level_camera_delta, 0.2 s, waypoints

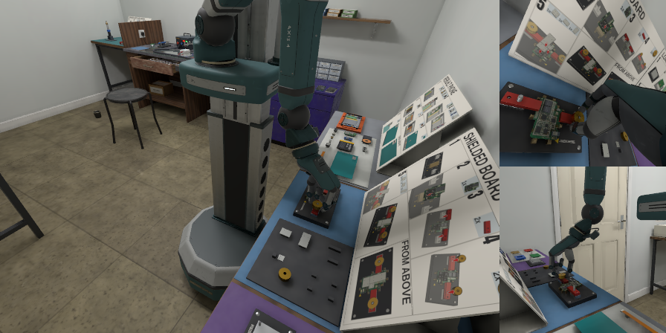R 197 436 453, 1 100 -2, 61 -2 -79, 13, tips 15 26 125, 15 64 125, 6 44 69. Base. Camera 483, 2 58 81, 100 -4 0

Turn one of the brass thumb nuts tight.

R500499500500500500504t497498500i503504500m500500500 B499500500
